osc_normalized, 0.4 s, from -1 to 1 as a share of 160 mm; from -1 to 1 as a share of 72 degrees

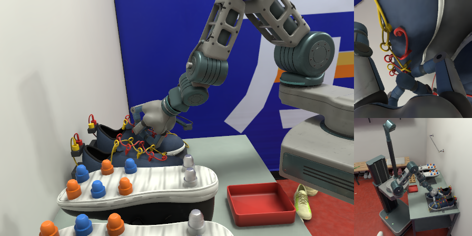R 571 298 98, 75 26 -61, -25 96 11, 81, tips 0 -123 138, 8 0 129, 0 -24 98, -8 0 129. Base. Camera -122 708 433, 72 -60 -34, -66 -75 -7

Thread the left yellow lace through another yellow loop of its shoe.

[-0.215, -0.007, 0.249, -0.012, 0.039, 0.028, -0.01, 0.000, 0.000, 0.000, 0.000, 0.000, 0.000, 0.000, 0.000, 0.000, 0.000, 0.000, 0.000, 0.000, 0.000, 0.000]
